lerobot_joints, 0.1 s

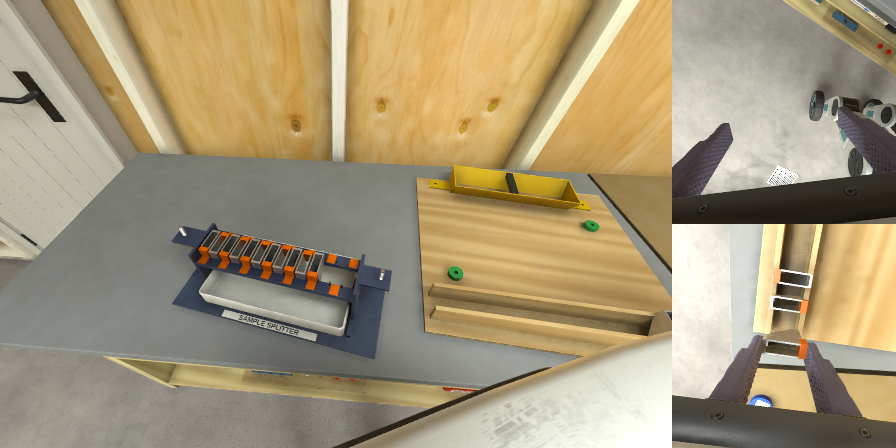R joints 88 125 -91 85 -89 87 -104, 106 -718 135, 0 -1 -100, 90 -44 0, 51. L joints 60 133 -53 136 114 -86 26, 180 450 235, 0 0 -100, 29 -96 0, 128. Torso joints 395. Base. Head -17 48. Camera 145 -23 542, 63 -20 -75, -30 -96 0
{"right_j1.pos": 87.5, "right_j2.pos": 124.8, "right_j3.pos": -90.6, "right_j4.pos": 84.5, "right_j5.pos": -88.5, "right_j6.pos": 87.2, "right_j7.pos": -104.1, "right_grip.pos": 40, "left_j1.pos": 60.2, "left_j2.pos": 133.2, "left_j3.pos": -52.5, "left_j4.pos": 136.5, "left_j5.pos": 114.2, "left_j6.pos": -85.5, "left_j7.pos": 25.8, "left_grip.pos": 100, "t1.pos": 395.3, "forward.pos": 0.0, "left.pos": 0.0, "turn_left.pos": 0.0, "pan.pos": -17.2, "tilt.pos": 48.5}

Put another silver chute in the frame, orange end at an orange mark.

{"right_j1.pos": 85.4, "right_j2.pos": 126.6, "right_j3.pos": -84.5, "right_j4.pos": 93.4, "right_j5.pos": -87.1, "right_j6.pos": 91.5, "right_j7.pos": -96.6, "right_grip.pos": 32, "left_j1.pos": 60.2, "left_j2.pos": 133.2, "left_j3.pos": -52.0, "left_j4.pos": 136.3, "left_j5.pos": 114.6, "left_j6.pos": -85.9, "left_j7.pos": 25.7, "left_grip.pos": 100, "t1.pos": 393.0, "forward.pos": 0.0, "left.pos": 0.0, "turn_left.pos": 0.0, "pan.pos": -17.1, "tilt.pos": 48.5}
